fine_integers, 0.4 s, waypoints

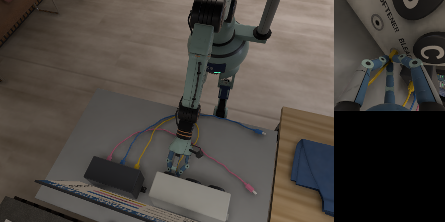R 700 -15 907, 80 -2 -59, 28 -87 40, 9, tips 0 -9 148, 12 9 147, -10 8 148. Base. Camera 966 104 1864, -48 -21 -85, -30 95 -7
70032,-1517,90663,25258,6479,12654,889,0,-905,14820,1221,939,14653,-1034,767,14793,0,0,0

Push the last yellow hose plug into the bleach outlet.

69708,-1695,90668,25218,6416,12706,0,0,-117,13960,1002,-56,14567,661,-707,13855,44,-22,-8
